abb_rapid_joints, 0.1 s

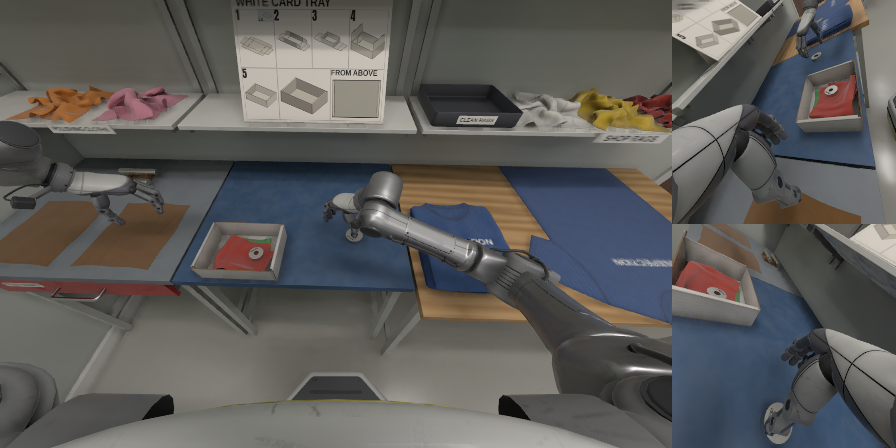R joints 40 32 -52 117 36 -73 28, 579 -12 83, 2 2 -100, 68 73 3, 90, tips 10 -2 134, 25 103 136, 7 104 136, -11 105 131. L joints 59 97 -73 95 135 -50 -62, 545 542 172, 0 0 -100, -58 82 0, 75, tips 11 -6 134, 25 -96 135, 7 -97 135, -11 -97 132. Torso joints 715. Base. Head 0 50. Camera 132 2 629, 64 0 -77, 0 -100 0
T_ROB_R: MoveAbsJ [40.2,31.8,-52.0,116.9,36.3,-72.7,27.9], vmax, fine, tool0;
T_ROB_R: g_MoveTo 89.7;
T_ROB_R: Set_thumb [9.9,-2.2,134.0];
T_ROB_R: Set_index [25.2,103.3,135.6];
T_ROB_R: Set_middle [6.9,104.0,135.7];
T_ROB_R: Set_ring [-11.2,104.7,131.2];
T_ROB_L: MoveAbsJ [58.8,97.5,-73.1,94.5,134.7,-50.0,-62.0], vmax, fine, tool0;
T_ROB_L: g_MoveTo 74.6;
T_ROB_L: Set_thumb [11.2,-5.6,133.6];
T_ROB_L: Set_index [24.6,-96.1,135.1];
T_ROB_L: Set_middle [6.5,-96.7,135.4];
T_ROB_L: Set_ring [-11.2,-97.4,131.5];
Set_torso [715.3];
Set_base [0.0,0.0,0.0];
Set_head [0.1,50.0];

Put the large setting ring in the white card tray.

T_ROB_R: MoveAbsJ [38.0,35.1,-50.5,115.9,37.6,-69.4,25.3], vmax, fine, tool0;
T_ROB_R: g_MoveTo 89.3;
T_ROB_R: Set_thumb [9.6,-2.1,134.0];
T_ROB_R: Set_index [25.2,102.7,135.6];
T_ROB_R: Set_middle [6.9,104.2,135.6];
T_ROB_R: Set_ring [-11.2,104.9,131.1];
T_ROB_L: MoveAbsJ [58.8,97.4,-73.1,94.5,134.7,-50.0,-62.0], vmax, fine, tool0;
T_ROB_L: g_MoveTo 74.4;
T_ROB_L: Set_thumb [11.1,-5.5,133.6];
T_ROB_L: Set_index [24.6,-96.2,135.1];
T_ROB_L: Set_middle [6.6,-96.6,135.4];
T_ROB_L: Set_ring [-11.2,-97.2,131.5];
Set_base [0.0,-0.3,0.0];
